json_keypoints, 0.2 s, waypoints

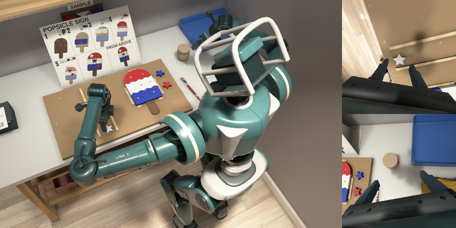R 479 -256 160, 50 5 -87, 9 -100 0, 110. L 380 349 83, 0 1 -100, 81 -59 0, 55. Base. Camera -318 565 1158, 44 -36 -82, -59 -81 4
{"right": {"points": [419.0, -262.1, 264.1, 472.5, -191.3, 160.3, 484.8, -320.8, 159.8]}, "left": {"points": [380.0, 347.5, 202.9, 410.4, 326.3, 82.7, 349.6, 370.8, 83.1]}, "base": [0.0, 0.0, 0.000]}

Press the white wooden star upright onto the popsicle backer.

{"right": {"points": [418.9, -262.2, 264.2, 472.3, -191.5, 160.5, 484.6, -320.9, 160.0]}, "left": {"points": [379.5, 346.1, 193.9, 409.5, 325.0, 73.6, 348.9, 369.7, 74.2]}, "base": [0.0, 0.2, 0.000]}
